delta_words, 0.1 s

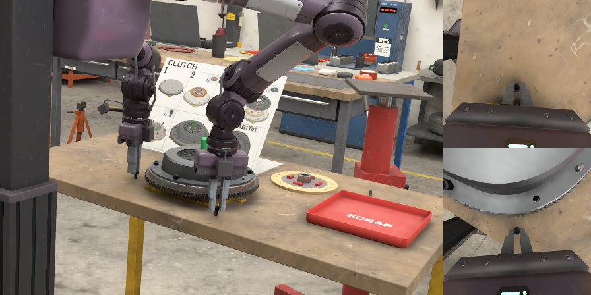R 32 468 1339, 0 100 0, 98 0 21, 12. L -184 467 1567, 0 100 1, 27 -1 96, 11. Base. Camera 1296, 2 24 97, 100 -9 0

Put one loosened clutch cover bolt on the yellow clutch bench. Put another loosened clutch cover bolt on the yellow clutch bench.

R down 1 away 1 tipaway 0 open 10 L down 2 tipaway 0 open 15 B500500500
